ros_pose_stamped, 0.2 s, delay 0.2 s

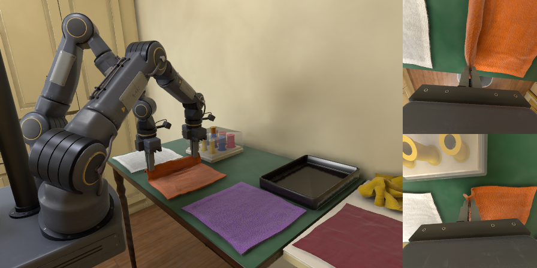R 550 58 57, -1 8 -100, 0 -100 -8, 4. L 351 64 60, 0 6 -100, 0 -100 -6, 5. Base. Camera -9 -745 412, 58 77 -27, 79 -61 -7
right_pose: {position: {x: 0.5496, y: 0.0582, z: 0.0573}, orientation: {x: -0.999, y: 0.000, z: 0.004, w: 0.038}}
right_gripper: {position: 0.0041}
left_pose: {position: {x: 0.3506, y: 0.0636, z: 0.0604}, orientation: {x: -0.999, y: 0.002, z: 0.001, w: 0.032}}
left_gripper: {position: 0.0045}
base: {forward: 0.0000, left: 0.0000, turn_left: 0.000}

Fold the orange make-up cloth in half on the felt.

right_pose: {position: {x: 0.5491, y: 0.0271, z: 0.0711}, orientation: {x: -0.995, y: 0.000, z: 0.004, w: 0.095}}
right_gripper: {position: 0.0036}
left_pose: {position: {x: 0.3500, y: 0.0324, z: 0.0738}, orientation: {x: -0.996, y: 0.001, z: 0.001, w: 0.091}}
base: {forward: 0.0000, left: 0.0001, turn_left: 0.000}
